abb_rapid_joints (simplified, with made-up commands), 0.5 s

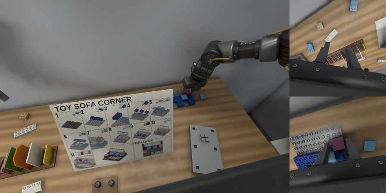R joints 92 44 -121 93 -52 -10 -40, 574 -362 42, 23 -1 -97, -2 -100 0, 42. L joints 119 47 -125 87 -77 20 -95, 548 439 243, 0 0 -100, -66 -75 0, 42. Torso joints 714. Base. Head -12 52. Camera 123 -15 643, 60 -13 -79, -21 -98 0
T_ROB_R: MoveAbsJ [92.3,43.5,-121.1,93.0,-52.1,-9.9,-40.2], v10, fine, tool0;
T_ROB_R: g_MoveTo 41.8;
T_ROB_L: MoveAbsJ [119.2,46.6,-125.3,87.4,-77.4,20.2,-94.5], v10, fine, tool0;
T_ROB_L: g_MoveTo 41.8;
Set_torso [714.5];
Set_base [0.0,0.0,0.0];
Set_head [-12.0,52.0];

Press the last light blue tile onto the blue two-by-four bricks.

T_ROB_R: MoveAbsJ [96.9,47.5,-120.6,91.4,-59.9,-0.8,-39.7], v150, fine, tool0;
T_ROB_L: MoveAbsJ [119.2,46.5,-125.3,87.4,-77.4,20.2,-94.5], v10, fine, tool0;
Set_base [-0.2,0.0,0.0];
